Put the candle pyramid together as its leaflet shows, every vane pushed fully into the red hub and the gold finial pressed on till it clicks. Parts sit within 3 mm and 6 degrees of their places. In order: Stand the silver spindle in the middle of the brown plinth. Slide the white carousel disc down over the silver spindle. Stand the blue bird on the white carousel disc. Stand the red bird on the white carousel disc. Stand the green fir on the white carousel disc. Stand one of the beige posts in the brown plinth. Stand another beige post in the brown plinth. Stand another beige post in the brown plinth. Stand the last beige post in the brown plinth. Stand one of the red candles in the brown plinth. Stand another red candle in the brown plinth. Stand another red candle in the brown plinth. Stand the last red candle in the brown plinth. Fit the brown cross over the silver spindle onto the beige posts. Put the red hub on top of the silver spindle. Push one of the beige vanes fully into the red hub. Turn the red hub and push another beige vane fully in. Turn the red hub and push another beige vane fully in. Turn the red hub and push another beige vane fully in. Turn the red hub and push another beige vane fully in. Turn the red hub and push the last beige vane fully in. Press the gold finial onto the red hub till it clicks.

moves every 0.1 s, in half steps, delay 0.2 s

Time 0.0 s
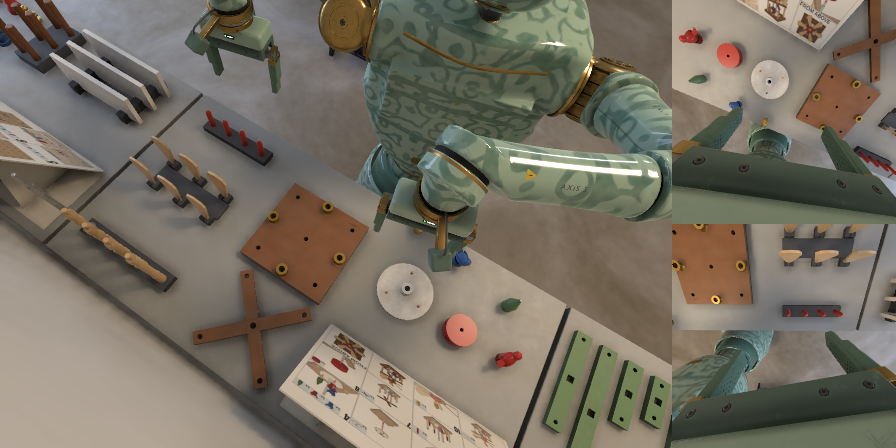C566 R464639385500600500405500532110e478567454 L539639304499600500405499533110e611589305

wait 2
R498502500498498498500
R496506497493496495500
R495512495489492492500e469536519
R493518491486488488500e454552523 L502498502
R494526485484484485500e446566522
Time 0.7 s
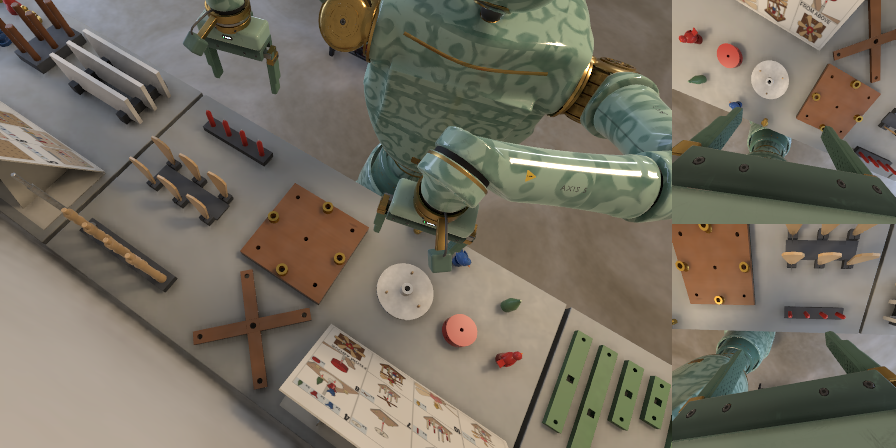C566 R463640384503600497405504530110e477568455 L538639304499600500405499533110e611589305

R497532477482480485500e439578517
R503536468478476482500e434588510
R508540459476470482500e428598497
R516542448478464484500e424604478
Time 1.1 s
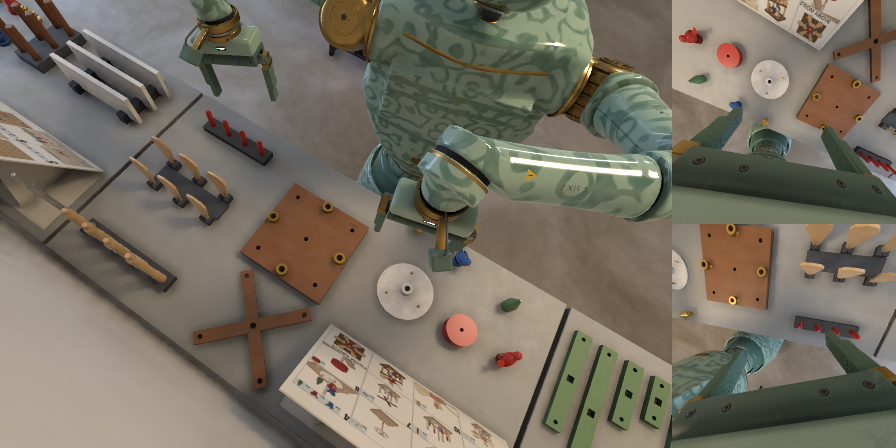C566 R462646380515598485403518516110e466582459 L539639304499600500405499533110e611589304

R526542437478458486500e426604458 L500500500
R538538427478454488500e428602440
R547534422477452492500e435594421
R555528422478448499500e444580406
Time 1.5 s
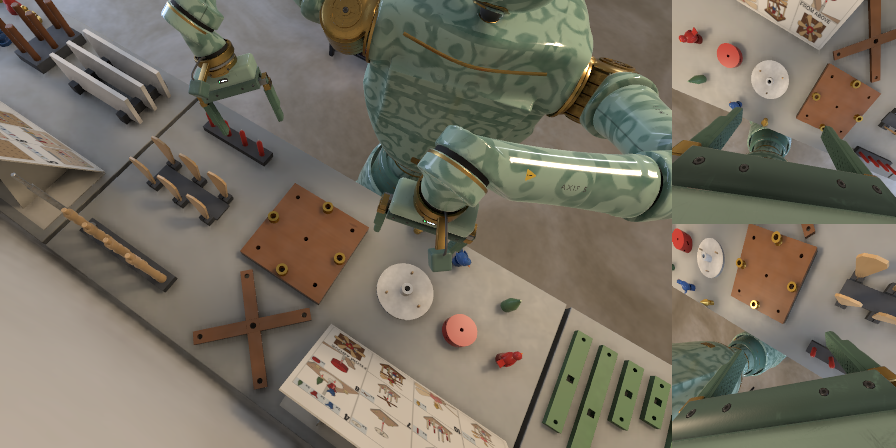C566 R467655368533591476406529484110e450604455 L538639304499600500405499533110e611589304

R563522421479446503500
R567516423481448507500
R567510432482450511500e475524389
R564504439483450516500e484510392
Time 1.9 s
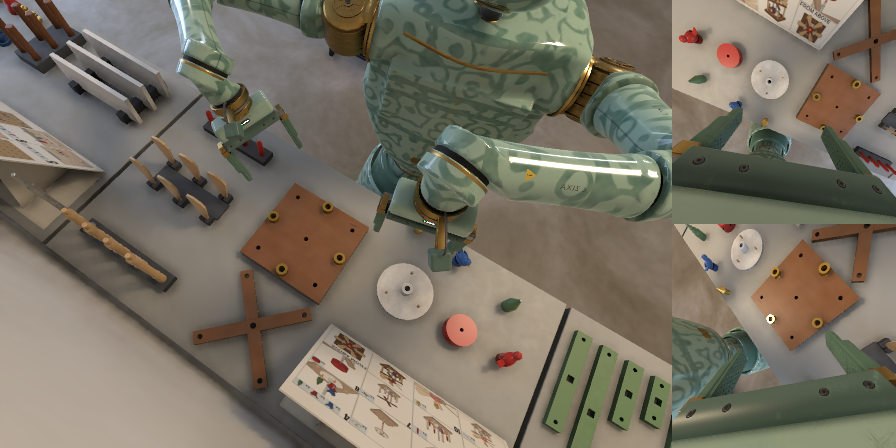C566 R479660351543588478421525444110e437621435 L539639304499600500405499533110e611589305

R559502448485454516500e496498396
R551502457489462517500e499492415
R542500466489468517500e506488426
R534500475492474515500e507486440
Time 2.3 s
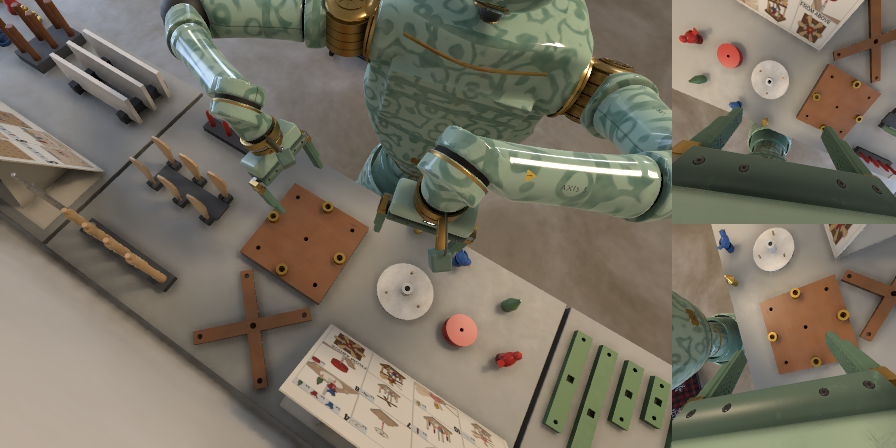C566 R492662338540590484444510418110e434625412 L539639304499600500405499533110e611589305

R525498484494482509500e506486460
R513498492495490505500
R507498497497496504500
hold
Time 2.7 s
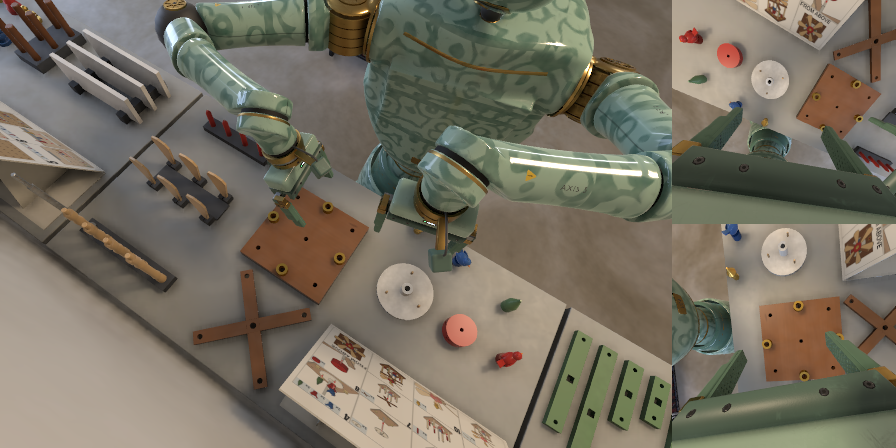C566 R498662333534593485459501409110e435622398 L539639304499600500405499533110e611589305

hold
hold
hold
hold
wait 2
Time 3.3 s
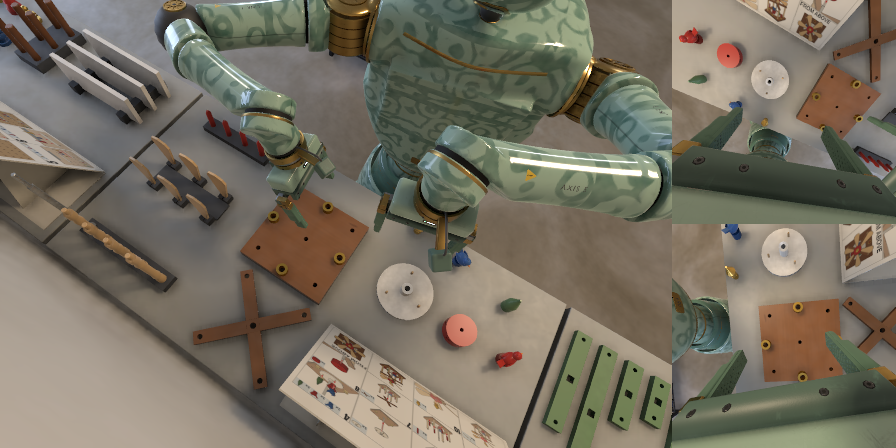C566 R499662333533593485459500409110e435621397 L539639304499600500405499533110e611589305

R500498502 L500496502
R501488504e501496504 L502488502e501480508
R501472504e503486505 L501474504e501462516
R502458502498500500500e505474505 L501458506498500502500e501450522
R502450502e506470503 L501450504e501448522
R500450502e508466503 L500448500e501450520
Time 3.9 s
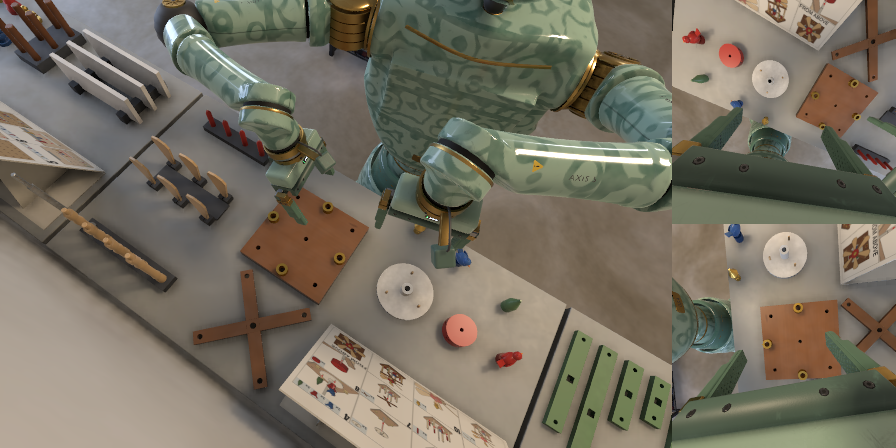C566 R499658333533593485459500409110e436620397 L539635304499600500406499533110e611584306

R500456502e507464505 L502456500e499456518
R502464500e508466503 L502464500e498462514
R502462500e508466503 L500460500e498462514
R500458500e508462503 L500458500e498460514
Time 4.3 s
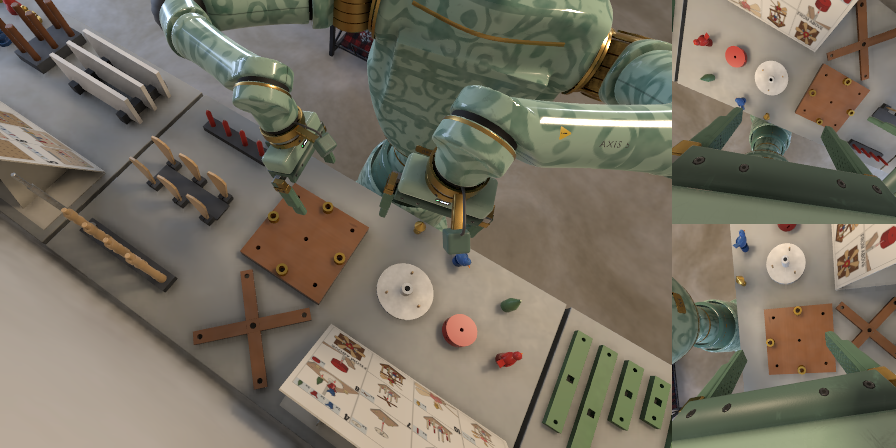C566 R499648334533593484459499409110e437613398 L539624305499600499406499533110e611574311

R500460502e507464505 L502460502e498460514
R500460502e508464503 L500460500e498462514
R500466500e506466503 L500466500e496466510
R500464500e506466501 L500464500e496466510
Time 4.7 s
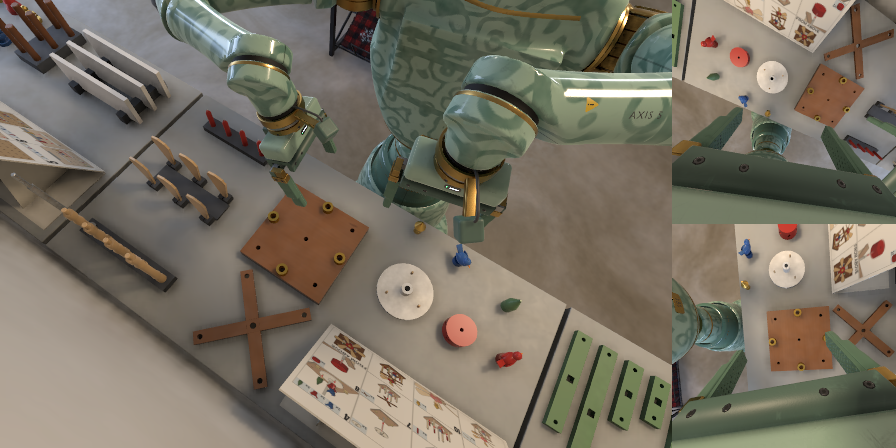C566 R499640334534593484459499409110e438605399 L539617305499600499406499533110e611565314

R500464500e506468501 L500464500500500500500e496468510
R500470500500500500500e506474501 L500470500e497472508
R500482500e506478501 L500482498e497478504
R500492498e504488501 Le498488500
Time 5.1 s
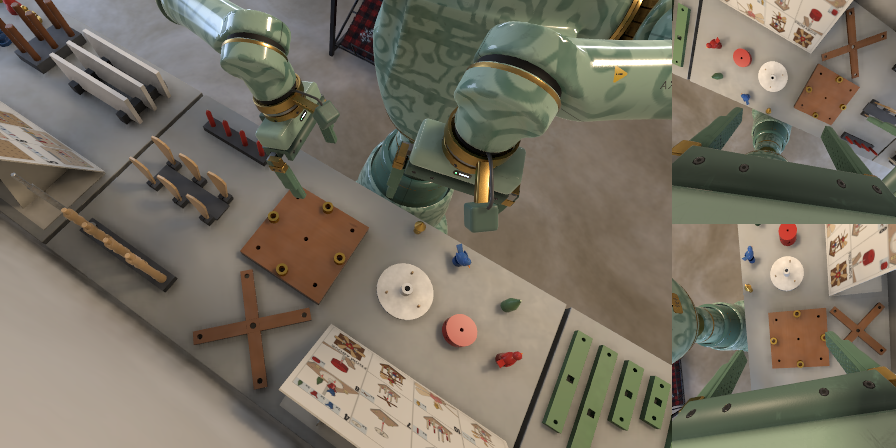C566 R499632333533593484459499409110e440598400 L539608304499600499406499533110e610558316

L500500500502500500500
hold
hold
hold
